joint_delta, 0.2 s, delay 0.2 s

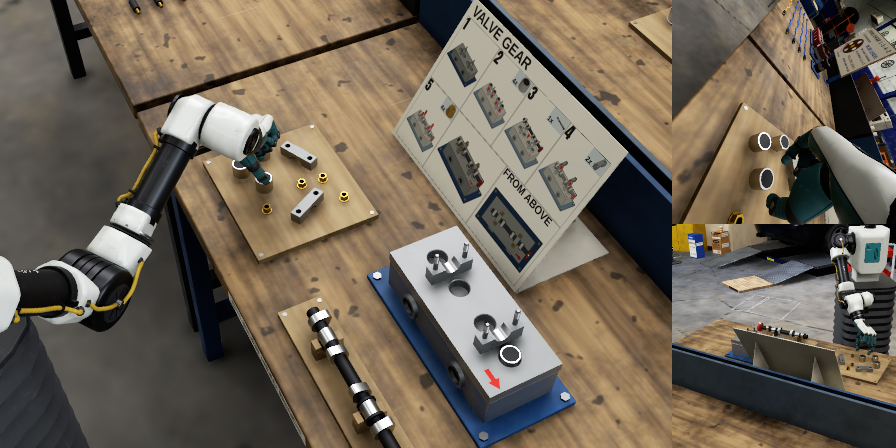R joints 33 -4 82 8 -75 -45, 621 -189 56, 21 -25 -95, 76 65 0, 27, tips 15 18 124, 15 76 125, 7 44 74, -10 40 66, -21 39 59. Torso joints 401. Base. Camera -272 -834 1197, 56 31 -76, 49 -87 0

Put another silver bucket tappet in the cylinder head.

R497501493502510499500t500500500i500501500m500500499r500500499l501500500 B500500500
